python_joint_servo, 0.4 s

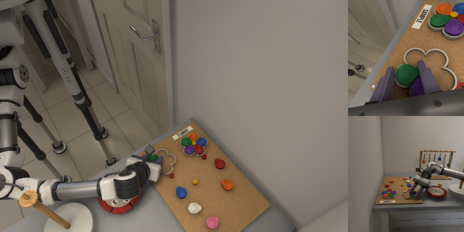R joints 17 70 -82 89 -64 79 -71, 606 371 27, -57 50 -65, 66 75 1, 41. Torso joints 567. Base. Camera 1039 288 867, -55 21 -81, 38 92 -2
arm.servo_j([0.296, 1.226, -1.440, 1.553, -1.116, 1.376, -1.245])
arm.gripper.move(0.041)
torso.move(0.567)
base.move(0.000, 0.000, 0.000)

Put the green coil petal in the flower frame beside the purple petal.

arm.servo_j([0.296, 1.229, -1.442, 1.555, -1.121, 1.376, -1.242])
arm.gripper.move(0.056)
